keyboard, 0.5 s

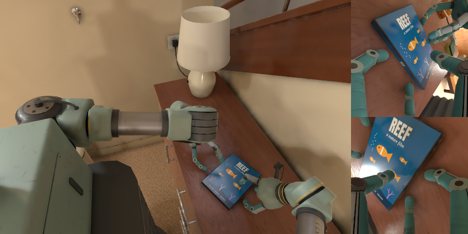R 227 692 283, -35 85 41, 55 53 -64, 59, tips 0 -37 146, 33 19 147, -32 18 147. L 122 680 404, 55 53 -65, 34 -85 -40, 81, tips 0 48 147, 42 -24 147, -42 -24 147. Camera 717, -4 72 69, 100 5 0

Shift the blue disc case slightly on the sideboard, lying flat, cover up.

R> a12 r3 w7 i6 e3 j4 middle 0 1 0 L> d9 s11 e3
